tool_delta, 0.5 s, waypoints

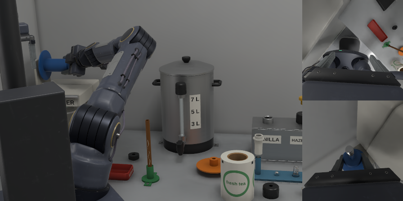R -358 416 1879, -64 31 70, -11 87 -49, 51. L -409 297 1348, 0 100 0, 90 0 43, 110. Base. Camera 732, -1 29 96, 100 5 0

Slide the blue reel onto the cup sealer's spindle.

R495500505501500500540 L500500500500500500500 B500500500
